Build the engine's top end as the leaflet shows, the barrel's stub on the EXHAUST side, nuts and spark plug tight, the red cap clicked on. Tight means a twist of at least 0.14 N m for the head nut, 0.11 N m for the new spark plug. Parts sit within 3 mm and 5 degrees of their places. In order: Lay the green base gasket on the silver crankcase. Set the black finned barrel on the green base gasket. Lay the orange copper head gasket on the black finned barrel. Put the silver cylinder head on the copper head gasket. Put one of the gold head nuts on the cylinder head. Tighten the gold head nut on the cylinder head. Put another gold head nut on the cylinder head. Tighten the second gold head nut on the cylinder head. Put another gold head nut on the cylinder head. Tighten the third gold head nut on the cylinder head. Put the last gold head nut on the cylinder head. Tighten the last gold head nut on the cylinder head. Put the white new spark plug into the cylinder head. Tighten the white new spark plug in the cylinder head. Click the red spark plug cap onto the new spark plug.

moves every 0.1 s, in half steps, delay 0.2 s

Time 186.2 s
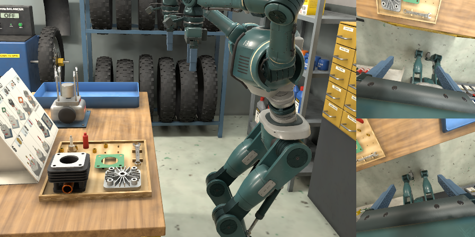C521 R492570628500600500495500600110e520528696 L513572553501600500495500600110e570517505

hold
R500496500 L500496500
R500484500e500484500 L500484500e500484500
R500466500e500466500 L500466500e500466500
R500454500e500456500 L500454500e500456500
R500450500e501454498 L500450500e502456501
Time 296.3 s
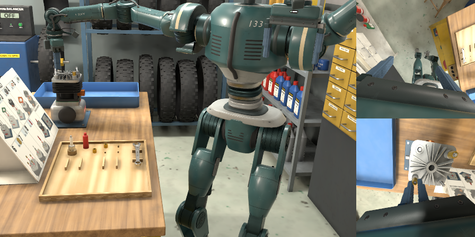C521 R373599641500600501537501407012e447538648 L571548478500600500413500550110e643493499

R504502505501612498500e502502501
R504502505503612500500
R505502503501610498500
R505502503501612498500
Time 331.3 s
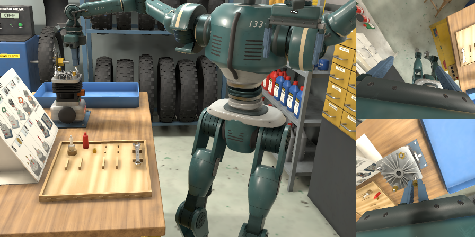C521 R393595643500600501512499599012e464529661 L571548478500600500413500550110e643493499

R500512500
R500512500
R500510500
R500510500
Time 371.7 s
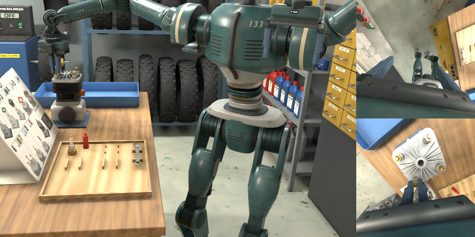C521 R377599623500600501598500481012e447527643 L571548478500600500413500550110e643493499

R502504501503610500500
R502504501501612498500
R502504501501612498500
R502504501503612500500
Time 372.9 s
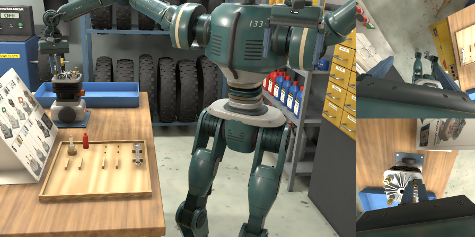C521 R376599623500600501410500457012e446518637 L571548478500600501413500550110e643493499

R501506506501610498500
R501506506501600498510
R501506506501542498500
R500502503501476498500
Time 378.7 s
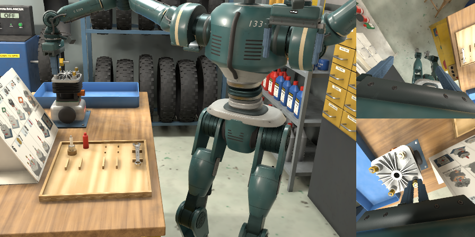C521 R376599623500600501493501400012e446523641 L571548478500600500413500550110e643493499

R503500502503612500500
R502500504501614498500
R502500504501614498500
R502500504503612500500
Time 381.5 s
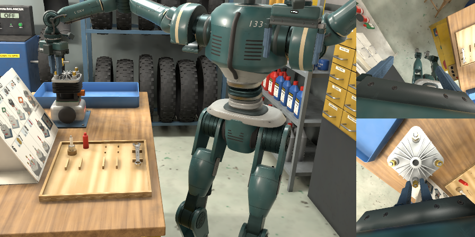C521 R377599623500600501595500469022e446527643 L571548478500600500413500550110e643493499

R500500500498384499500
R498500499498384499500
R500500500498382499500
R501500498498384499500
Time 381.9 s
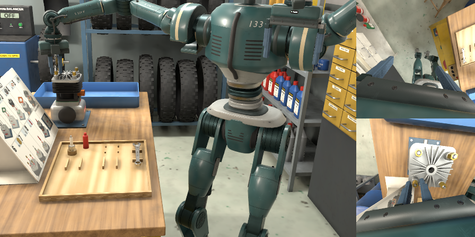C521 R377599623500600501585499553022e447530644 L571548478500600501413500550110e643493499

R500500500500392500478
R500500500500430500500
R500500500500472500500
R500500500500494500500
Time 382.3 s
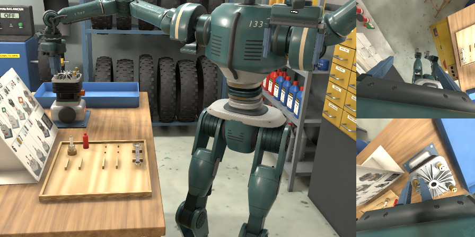C521 R377599623500600501516499599018e447531645 L571548478500600500413500550110e643493499

hold
hold
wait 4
R500502500500546500500
R500502500500594500500
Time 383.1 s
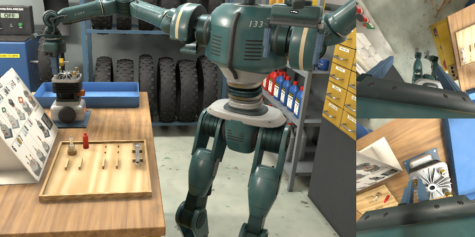C521 R377599623500600501503499600012e447531645 L571548478500600500413500550110e643493499

R500502500502612501500
R500502500502612501500
R502502501500612500500
R500502503500612500500
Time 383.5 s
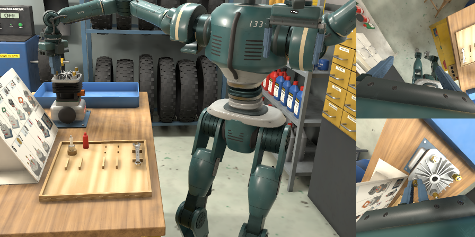C521 R377599623500600501564499577012e447530644 L571548478500600500413500550110e643493499

R500502503503612500500
R500502503503612500500e500498497
R502502501501612498500
R502502501501612498500
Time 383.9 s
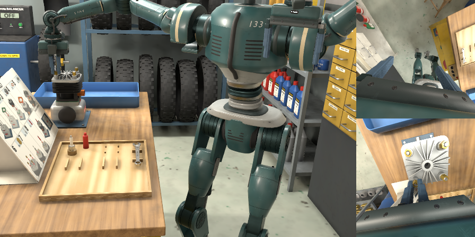C521 R377599623500600501600500505012e447528643 L571548478500600501413500550110e643493499

R500502503503614500500
R502502504503612500500
R502502504501612498500
R503502502501612498500
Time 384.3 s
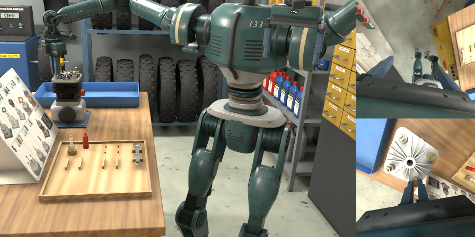C521 R376599623500600501570501428012e446527643 L571548478500600500413500550110e643493499

R503502502503614500500
R503502502503614500500
R503502502501612498500e499492494
R503504502501612498500
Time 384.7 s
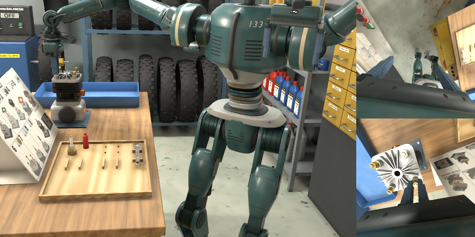C521 R376599623500600501493501400012e446524641 L571548478500600500413500550110e643493499

R503504502501612498500
R503504502501612498500
R503504502501612498500
R502504504501612498500
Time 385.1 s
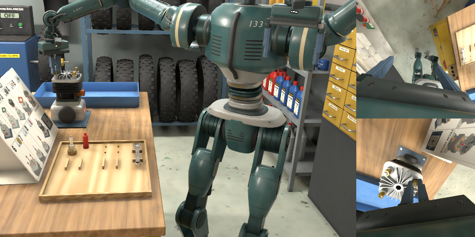C521 R376599623499600501421500439012e446521639 L571548478500600500413500550110e643493499

R502504504501612498500
R502504504501614498500
R502504504501614498500
R502504504501600498510e496490485
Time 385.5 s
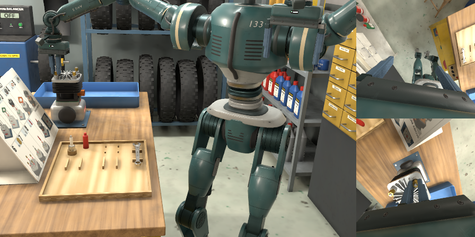C521 R376599623499600501402499518012e445518636 L571548478500600501413500550110e643493499

R502504504501542498500
R502502504501474498500
R500500500501424498500
R500498497500396500500
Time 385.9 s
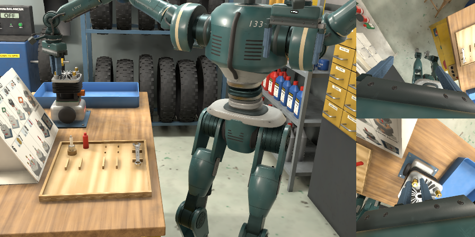C521 R377600623500600501424499565022e445515633 L571548478500600500413500550110e643493499

R501500498498386499500
R500500500498384499500
R500500500500384500500
R498500499500382500500
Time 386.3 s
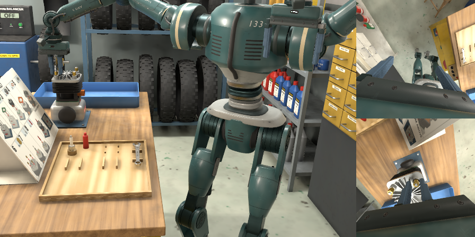C521 R377600623500600501400500490022e445518636 L571548478500600500413500550110e643493499

R500500500498382499500
R500500500498384499500
R500500500500384500500
R498500499499384502500
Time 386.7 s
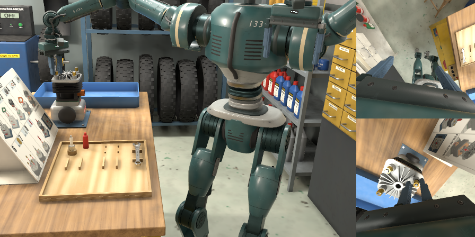C521 R377600623500600501444501417022e446522639 L571548478500600501413500550110e643493499

R498500499497382500500
R500500500498382499500
R500500500500382500500
R500500500500384500500
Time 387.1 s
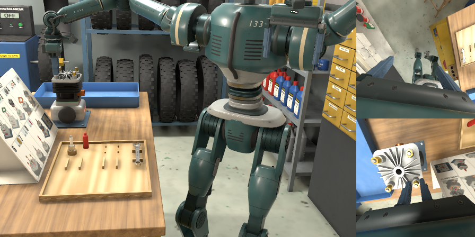C521 R377600623500600501528501404022e446524641 L571548478500600501413500550110e643493499

R501500498498384499500
R500500500498384499500
R500500500500384500500
R500500500500382500500e501516508
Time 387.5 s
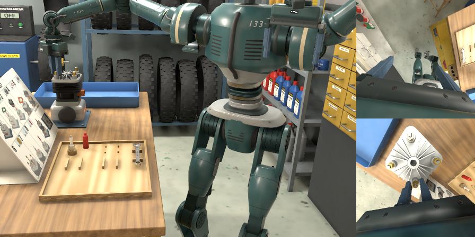C521 R377600623500600501591500459022e446527643 L571548478500600500413500550110e643493499

R501500498498382499500
R500500500498382499500
R499500502500384500500
R498500499500384500500
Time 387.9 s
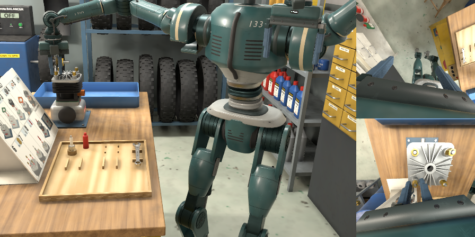C521 R377600623500600501590499544022e447530644 L571548478500600501413500550110e643493499

R501500498498384499500
R500500500498390499478
R500500500500430500500
R500500500500472500500
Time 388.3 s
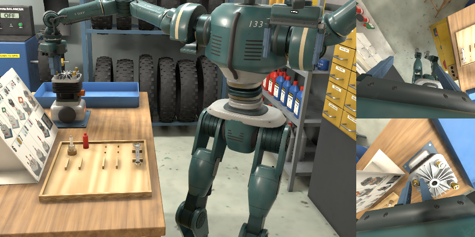C521 R377600623500600501524499597021e447531645 L571548478500600500413500550110e643493499

hold
hold
R500500500500548500500
R500500500500594500500
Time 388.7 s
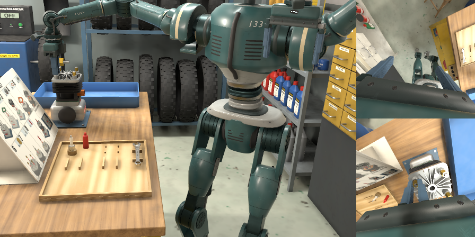C521 R377600623500600501502499600012e447531645 L571548478500600500413500550110e643493499

R500500500502612501500
R500500500502612501500
R502500501502612501500
R500500503500612500500e500498500
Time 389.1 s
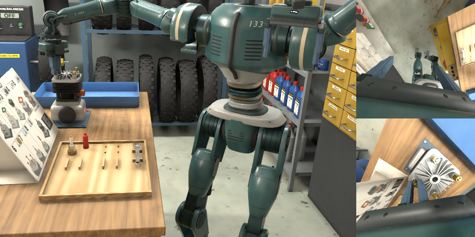C521 R377600623500600501563499577012e447530644 L571548478500600500413500550110e643493499

R500502503501612498500
R502502501503612500500
R502502501503612500500
R502502501501612498500
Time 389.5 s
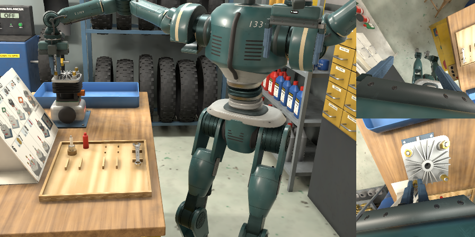C521 R377600623500600501600500505012e447529644 L571548478500600501413500550110e643493499

R500502503501614498500
R502502504501614498500
R503502502501612498500
R503502502503612500500
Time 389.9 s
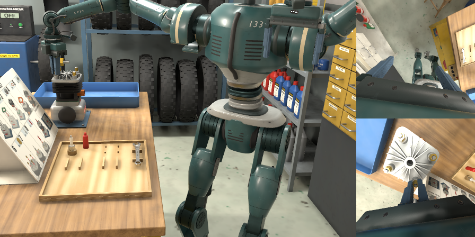C521 R376600623500600501570501428012e446527643 L571548478500600500413500550110e643493499

R503502502503612500500
R503502502501612498500e499494494
R503502502501612498500
R503502502501614498500
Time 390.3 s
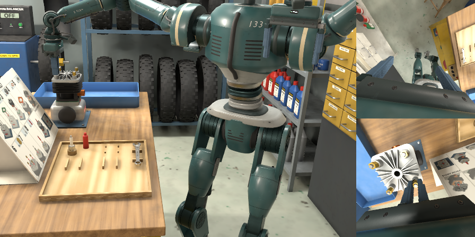C521 R376600623499600501493501400012e446524641 L571548478500600500413500550110e643493499

R503502502501614498500
R503502502501612498500
R503502502501612498500
R502502504501612498500
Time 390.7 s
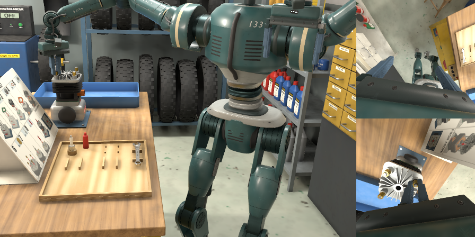C521 R376600623499600501421500439012e446522639 L571548478500600500413500550110e643493499

R502502504501612498500
R502502504501612498500e496490488
R502502504501614498500
R502502504501602498510
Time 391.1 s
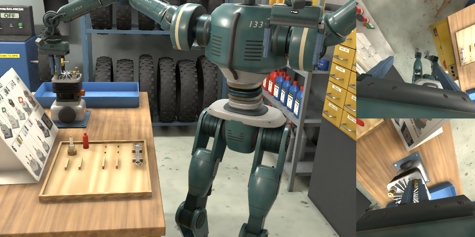C521 R376600623499600501402499518012e445518636 L571548478500600500413500550110e643493499

R502502504501542498500
R500502503501476498500
R500500500500424500500
R501500498500396500500
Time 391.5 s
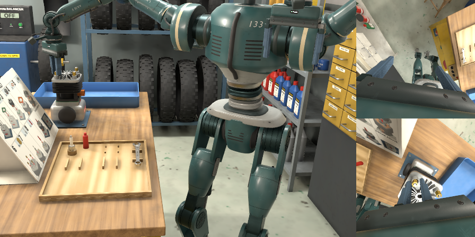C521 R377600623500600501422499562022e445516633 L571548478500600500413500550110e643493499

R501500498498386499500
R500502500498382499500
R500500500500382500500
R500500500500384500500
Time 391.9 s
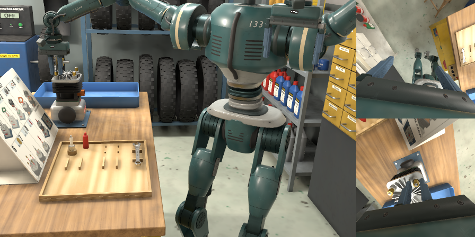C521 R377600623500600501400500491022e445519636 L571548478500600501413500550110e643493499

R500500500500382500500
R498500499500384500500
R500500497498384499500
R500500500498382499500
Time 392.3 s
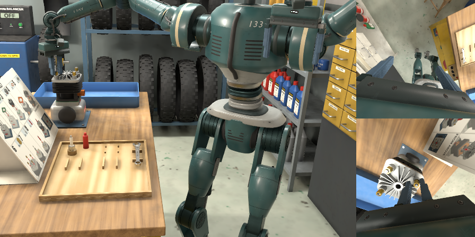C521 R377600623500600501443501418022e446522639 L571548478500600501413500550110e643493499

R500500500499382502500
R500500500500384500500
R500500500498384499500
R498500499498382499500
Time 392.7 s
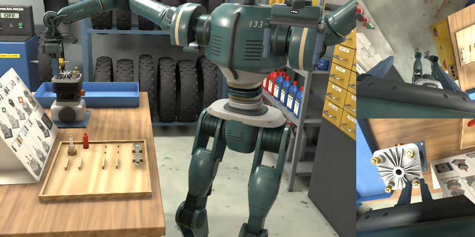C521 R377600623500600501527501404022e446525641 L571548478500600500413500550110e643493499

R500500500500382500500
R500500500500384500500
R500500500498384499500
R500500500498382499500
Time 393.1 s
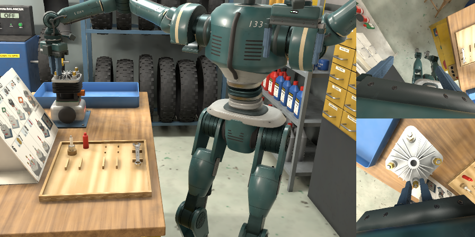C521 R377600623500600502591501459022e446527643 L571548478500600500413500550110e643493499

R500500500498382499500
R500500500500384500500e503516510
R500500500500384500500
R500500497498384499500
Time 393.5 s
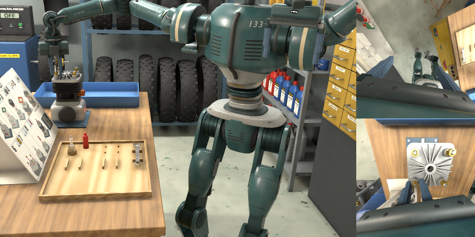C521 R377600623500600501594499534022e446529644 L571548478500600500413500550110e643493499

R500500500498382499500
R500500500500390500478
R500500500500430500500
R500500500500472500500
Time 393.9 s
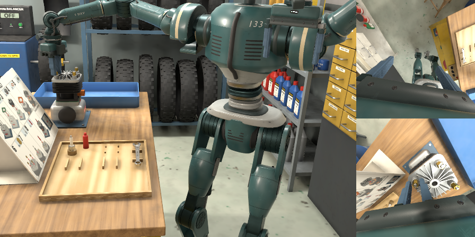C521 R377600623500600501525499597022e447531645 L571548478500600500413500550110e643493499

hold
hold
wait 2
R500500500500546500500
R500500500500590500500
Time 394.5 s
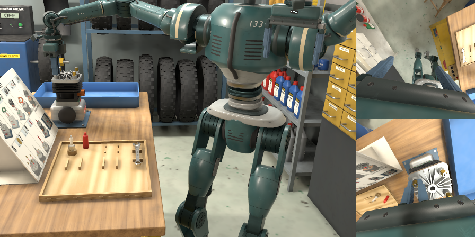C521 R377600623500600501503499600012e447532645 L571548478500600500413500550110e643493499

R500500500500608500500
R499500502502608501500
R499500502502608501500
R500500503502610501500
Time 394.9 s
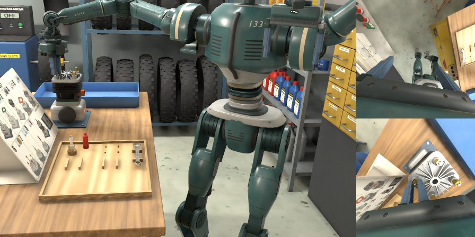C521 R377600623500600501553499585012e447531644 L571548478500600500413500550110e643493499

R500500503502610501500
R500500503503608500500
R500500503503608500500
R500500503503610500500e501498498
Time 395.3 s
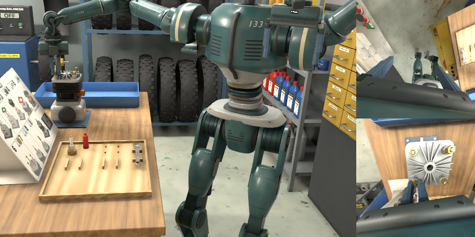C521 R377600623500600501598500519012e447529644 L571548478500600501413500550110e643493499

R500500503501610498500
R502502504501608498500
R503502502503608500500
R503502502503610500500
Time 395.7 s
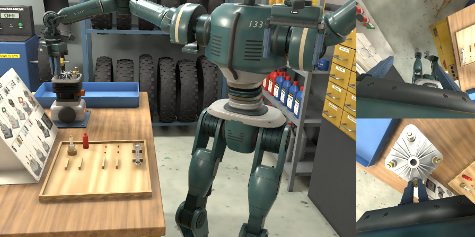C521 R376600623500600501581500441012e446528643 L571548478500600501413500550110e643493499

R503502502501608498500
R503502502501604498500
R503502502501584498500
R503502502501562498500
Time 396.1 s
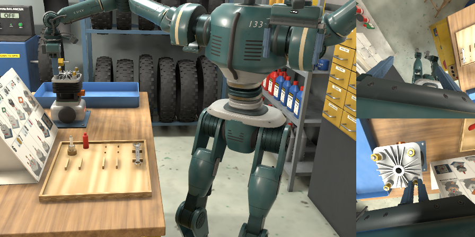C521 R376600623500600501513501401012e446525642 L571548478500600500413500550110e643493499

R503502502501550498500
R503502502501548498500
R503502502501548498500
R503502502501548498500
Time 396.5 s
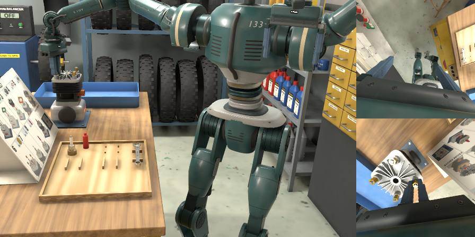C521 R376600623500600501461500408012e446523640 L571548478500600500413500550110e643493499

R503502502501548498500
R503502502501548498500
R503502502501548498500e498500499
R503502502501546498500
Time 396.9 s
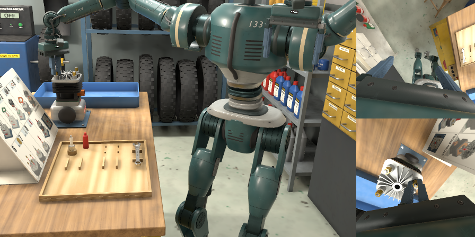C521 R376600623499600501431500428012e446522639 L571548478500600500413500550110e643493499

R503502502501548498500
R503502502501546498500
R500500500500484500500
hold
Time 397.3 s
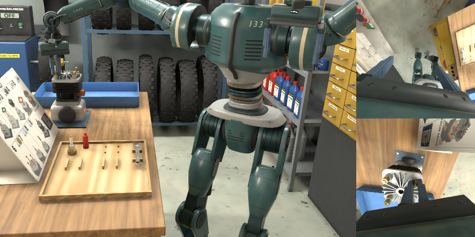C521 R376600623499600501412500452012e446521639 L571548478500600500413500550110e643493499

hold
hold
R500500500500498500500
R500500500500504500500
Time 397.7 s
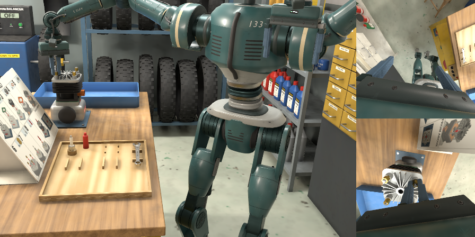C521 R376600623499600501413500451012e446521639 L571548478500600501413500550110e643493499

R500500500500516500500
R500500500500524500500
R500500500500528500500
R500500500500524500500
R500500500500514500500
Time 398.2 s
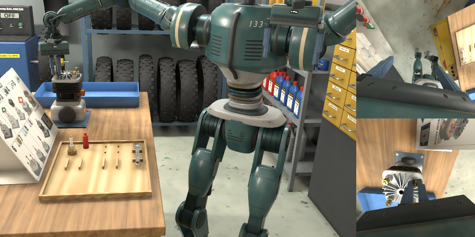C521 R376600623499600501409500459012e446521638 L571548478500600500413500550110e643493499

hold
hold
R500500500500502500512
hold
